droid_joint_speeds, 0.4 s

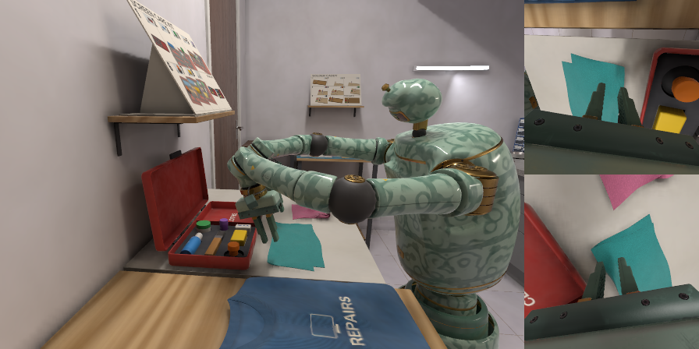R joints 114 3 -94 56 154 -125 19, 580 -15 67, -29 -1 -96, -94 18 28, 22. L joints 109 30 -85 71 156 -142 -2, 587 210 70, -31 1 -95, 93 -19 -31, 22. Torso joints 156. Base. Camera 533 934 427, 10 -96 -24, -99 -10 1

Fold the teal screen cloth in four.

[0.30, 0.29, -0.26, 1.04, -0.41, 0.81, 1.34, 0.80, -0.08, 0.12, 0.17, 0.37, -0.16, 0.07, -0.99, 0.80, -0.001, 0.000, 0.000, 0.000]
